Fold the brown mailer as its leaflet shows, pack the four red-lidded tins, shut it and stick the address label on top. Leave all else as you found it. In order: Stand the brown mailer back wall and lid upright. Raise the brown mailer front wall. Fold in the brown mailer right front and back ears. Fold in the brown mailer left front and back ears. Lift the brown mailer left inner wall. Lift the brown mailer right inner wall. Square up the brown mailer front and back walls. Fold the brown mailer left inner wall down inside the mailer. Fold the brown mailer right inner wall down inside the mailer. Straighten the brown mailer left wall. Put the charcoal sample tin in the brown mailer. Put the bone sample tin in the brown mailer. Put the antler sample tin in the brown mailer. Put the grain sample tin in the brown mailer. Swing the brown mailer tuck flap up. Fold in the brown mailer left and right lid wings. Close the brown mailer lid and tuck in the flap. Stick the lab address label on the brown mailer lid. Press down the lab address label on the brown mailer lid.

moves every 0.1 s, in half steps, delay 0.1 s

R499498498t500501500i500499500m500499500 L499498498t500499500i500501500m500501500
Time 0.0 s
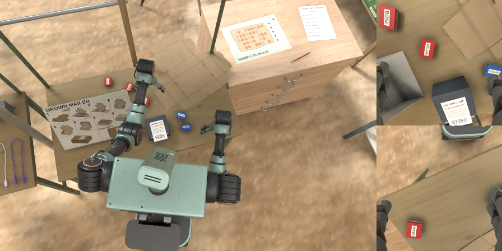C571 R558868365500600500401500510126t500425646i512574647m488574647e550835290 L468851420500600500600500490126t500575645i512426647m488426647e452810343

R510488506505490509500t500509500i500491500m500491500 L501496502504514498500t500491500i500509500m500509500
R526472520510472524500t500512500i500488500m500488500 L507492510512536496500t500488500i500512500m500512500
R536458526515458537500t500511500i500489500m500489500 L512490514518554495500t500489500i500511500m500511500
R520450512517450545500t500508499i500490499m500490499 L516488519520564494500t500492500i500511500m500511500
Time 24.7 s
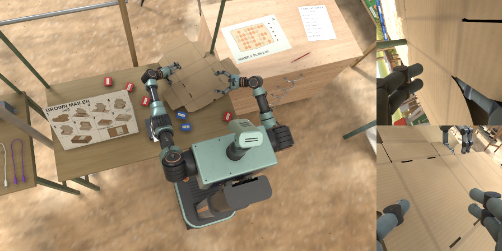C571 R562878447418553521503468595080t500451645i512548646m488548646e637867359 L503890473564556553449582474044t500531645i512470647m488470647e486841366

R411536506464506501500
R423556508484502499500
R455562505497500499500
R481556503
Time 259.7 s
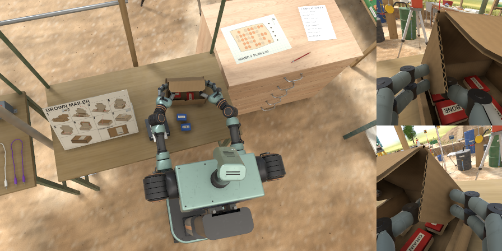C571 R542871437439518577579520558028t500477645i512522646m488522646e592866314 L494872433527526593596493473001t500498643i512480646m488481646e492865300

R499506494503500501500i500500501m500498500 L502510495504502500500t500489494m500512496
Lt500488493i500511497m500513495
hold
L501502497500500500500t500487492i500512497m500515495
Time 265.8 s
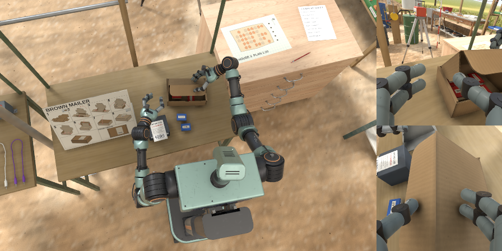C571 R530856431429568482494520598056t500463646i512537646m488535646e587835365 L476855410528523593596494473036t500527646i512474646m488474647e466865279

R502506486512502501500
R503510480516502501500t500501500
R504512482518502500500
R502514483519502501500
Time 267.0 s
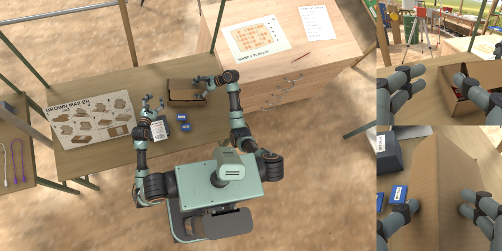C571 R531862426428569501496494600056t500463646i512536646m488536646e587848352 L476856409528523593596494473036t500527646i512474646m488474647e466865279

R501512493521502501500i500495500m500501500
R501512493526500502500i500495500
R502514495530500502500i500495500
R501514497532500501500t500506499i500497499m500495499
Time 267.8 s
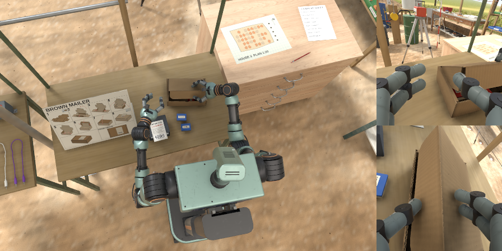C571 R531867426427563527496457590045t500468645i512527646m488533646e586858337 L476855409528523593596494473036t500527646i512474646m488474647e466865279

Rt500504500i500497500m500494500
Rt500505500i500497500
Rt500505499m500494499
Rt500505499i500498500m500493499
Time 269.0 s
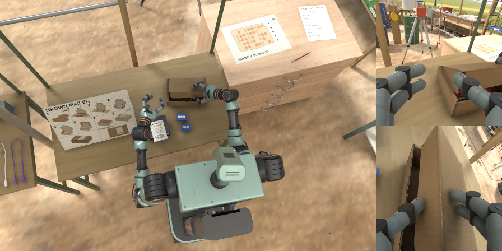C571 R531869426427559534497447585038t500471645i512523646m488530646e586860332 L476855409528523593596494473036t500527646i512474646m488474647e466865279

Rt500506499i500497500m500493500
Rt500507498i500497499m500492499
Rm500494499
Rt500505499i500499499
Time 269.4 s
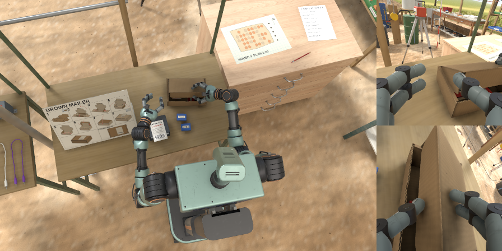C571 R531869426427559534497447585035t500473645i512521646m488529646e586860331 L476855409528523593596494473036t500527646i512474646m488474647e466865279

Rt500503500m500496500
R502504499500500500500t500502500i500501500m500497500
R500510496502500499500t500501500
R501518493504500500500i500501501
R501522493510500502500t500501500i500501501m500497500
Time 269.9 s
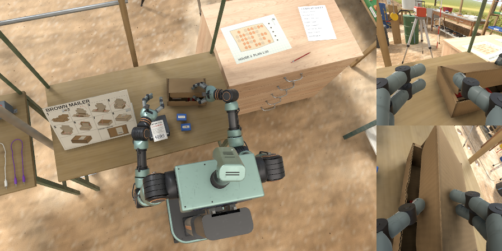C571 R531870425427559535497446584037t500472645i512522645m488529646e586861330 L476855409528523593596494473036t500527646i512474646m488474647e466865279

R503522492505500502500
R503514492475500499500
R503510492443500498500t500503499
R502508499426500496500
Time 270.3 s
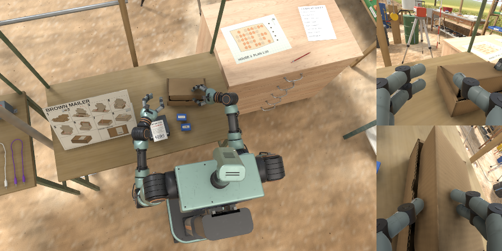C571 R531873423427561531497452588040t500471646i512523646m488531647e587860333 L476855409528523593596494473036t500527646i512474646m488474647e466865279

R502514499426500496500t500504499i500499500m500494499
R502516499449500497500
R502520495470500500500i500501500
R502520495488500499500t500498501i500504501m500496500
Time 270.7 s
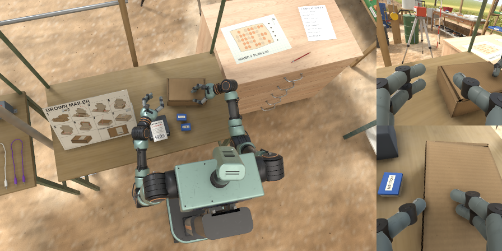C571 R531876423428569504496490599035t500474645i512522646m488530647e588854345 L476856410528523593596494473036t500527646i512474646m488474647e466865279

R502518495t500498501i500504500
R502520495497500499500
Rm500496500
Ri500501500m500495500
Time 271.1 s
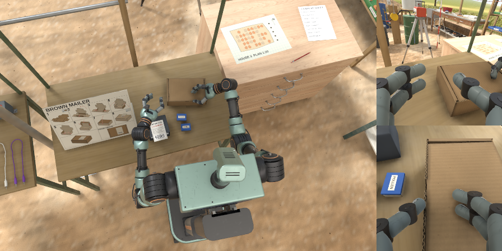C571 R531877423427569502496494600038t500472646i512526646m488529646e588853346 L476855409528523593596494473036t500527646i512474646m488474647e466865279

hold
R502516495t500495500i500505500m500500501
R502504495m500501501
R502490495m500502501
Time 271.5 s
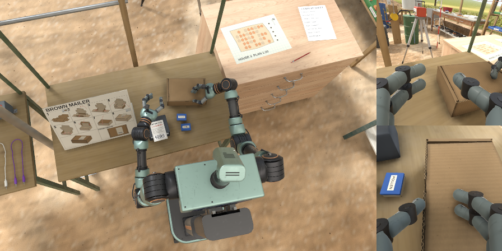C571 R531877423427569501496494600041t500470646i512528646m488529646e588853346 L476855409528523593596494473036t500527646i512474646m488474647e466865279

R501476497i500502500m500501501
R503462496m500501501
R509452491m500501500
R517446485
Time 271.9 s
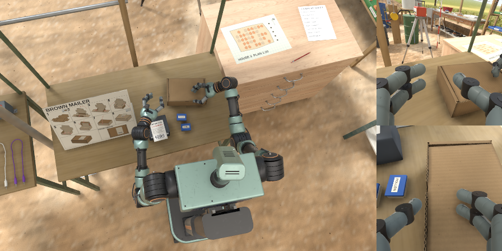C571 R531874423428569500496496600046t500468646i512531646m488531647e588853347 L476856410528523593596494473036t500527646i512474646m488474647e466865279

R524440481
R527444482
R519466488
R508488494500498500500
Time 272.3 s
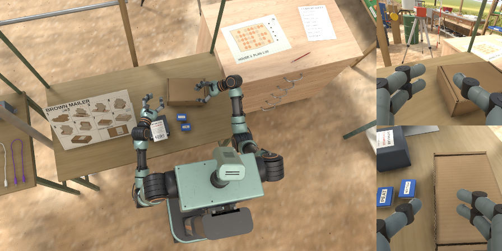C571 R535863420428569500497496600047t500468646i512531646m488531647e591853347 L476855409528523593596494473036t500527646i512474646m488474647e466865279

R501498497
hold
hold
R501498497
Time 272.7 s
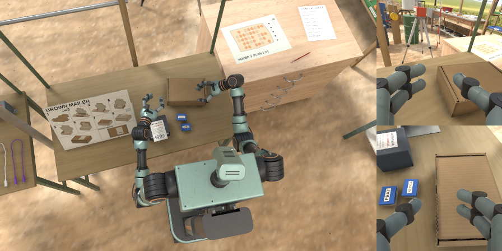C571 R536861419428569500496496600047t500468646i512531646m488531647e591853348 L476855409528523593596494473036t500527646i512474646m488474647e466865279

hold
R504498498
hold
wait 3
B498494506
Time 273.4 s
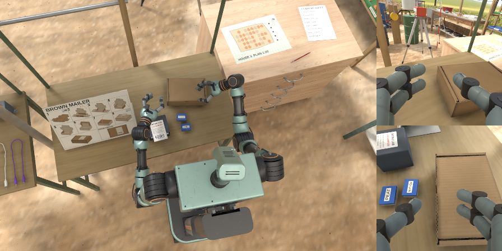C571 R537861419428569500496496600047t500468646i512531646m488531647e591853348 L476856409528523593596494473036t500527646i512474646m488474647e466865279

B494485515
B489474525
B485465534
B483456543
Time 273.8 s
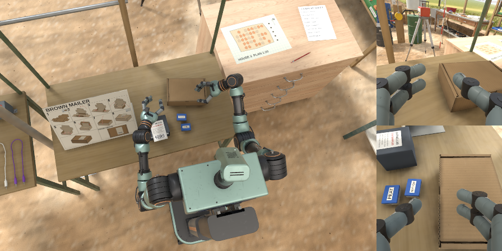C571 R536861417428570496491496600047t500468646i512531646m488531647e594853348 L476856404523523594597494478036t500527646i512474646m488474647e471865275

B480448551
B478441558
B477436563
B476433566
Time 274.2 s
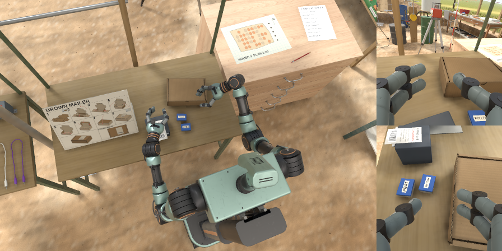C571 R538861410430570486476496597047t500468646i512531646m488531647e605853350 L481856389509523597599494492036t500527646i512474646m488474647e493865261

B475431567
B475432567
B476434565
B478438561
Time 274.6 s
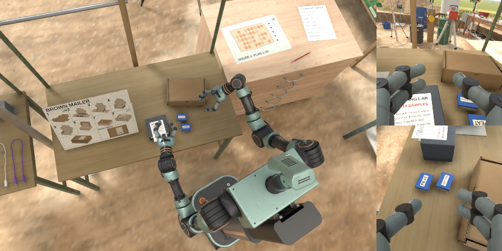C571 R543861401434569471457496590047t500468646i512531646m488531647e622853358 L492855368489523597599494513036t500527646i512474646m488474647e534865245

B479443556
B482452548
B484459541
B488468532
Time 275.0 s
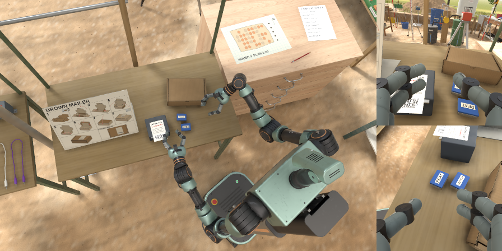C571 R547861397438569463445496584047t500468646i512531646m488531647e629853363 L500855358476523594596494526036t500527646i512474646m488474647e555865241

B491477522
B495489512
hold
hold
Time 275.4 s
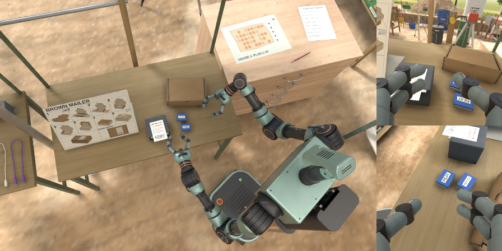C571 R549861395440569459441496580047t500468646i512531646m488531647e634853366 L504855354471523593595494531036t500527646i512474646m488474647e568865239

hold
hold
hold
hold
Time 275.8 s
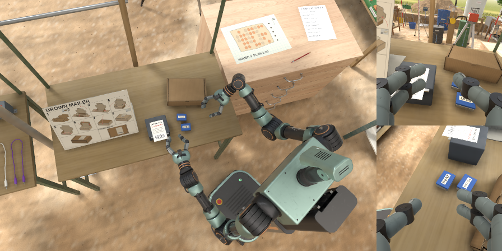C571 R548861395441569459441496580047t500468646i512531646m488531647e633853366 L503856353471523593595494531036t500527646i512474646m488474647e568865239

hold
hold
R503496501505500502500t500501500i500499500m500499500 L498500496500502504500t500499500m500501500
R518490513528494506500t500510500i500491500m500490500 L489508492498508526500t500495500i500504500m500505500
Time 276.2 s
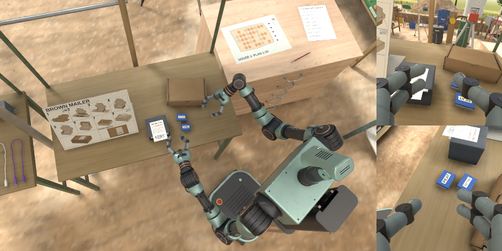C571 R548861395440569460441496580047t500468646i512531646m488531647e634853366 L503856353471523593595494531036t500527646i512474646m488474647e568865239

R533482528554488513500t500512500i500488500m500488500 L479518486495514552500
R541478535568486514500t500513500i500488500m500487500 L476522483495516564500i500504500
R541478535568486514500t500502499i500499499m500498499 L475520482495518564500t500497499i500502500m500502499
R538482534566486513500t500510497i500493498m500492498 L476520483494518562500t500499500i500502500m500501500
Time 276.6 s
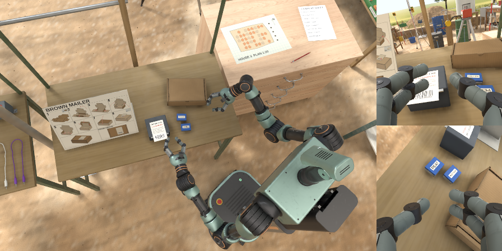C571 R555858402436576486436458565022t500480646i512520646m488519647e639857362 L498860350474515595592533520027t500522645i512478646m488479646e563863233

R536484535563488512500t500504500i500496500m500496500 L474520484494516562500
R535484533561488513500i500497501 L475520486495516559500
R537482533564488514500i500498501 L475520486496516561500
R540484533566486513500t500508497i500495498m500494498 L477520485494518562500
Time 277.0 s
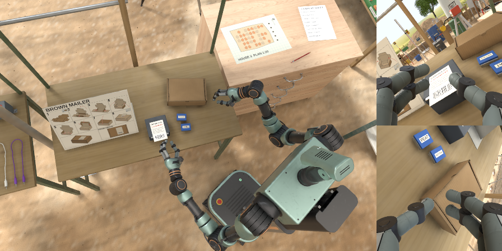C571 R561855409430571510437433538015t500484645i512517646m488516647e645860359 L493864348479510597576565509026t500522646i512479646m488479647e559861231

R541482535566486515500t500499500i500498500m500499500 L477520485493518565500
R538484534561488513500t500498500 L471520483493518569500
R524490521539492509500 L471522483494520571500
L473524487494520566500
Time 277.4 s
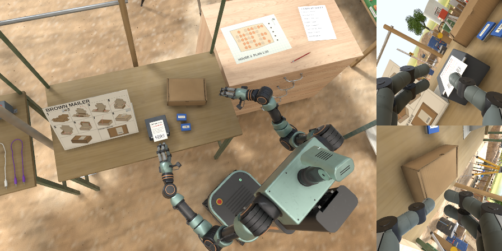C571 R568851416423555531442419499012t500485645i512515646m488514646e661864355 L488868344488506599539592499026t500522646i512479646m488479647e552859231

Rm500501500 L475532495495516559500
L479540507495512547500
L490546523497508529500
R504498498500500500500 L499542532
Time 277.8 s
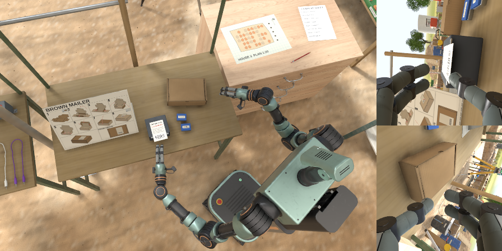C571 R568851417422554532442418497014t500484645i512515646m488515646e664864355 L483876344497507600503600494026t500522646i512479646m488479647e547858236

L504524521
hold
R502498499
L501498497
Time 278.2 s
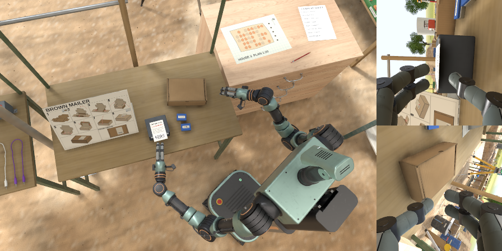C571 R569851417422554532442419497014t500484645i512515646m488515646e663864355 L483880348498507600500600493026t500522646i512479646m488479647e546859243

L502498504
L500498518
L500498530500502500500
L499498532500504500500
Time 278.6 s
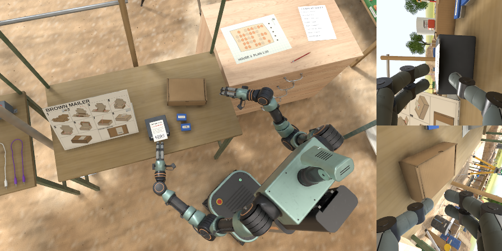C571 R568851417422554532442419497014t500484645i512515646m488515646e663864355 L483880351498507600500600493026t500522646i512479646m488479647e546859246

L500500531500504500500
L500500534500504500500
L500500530500504500500
L502498517
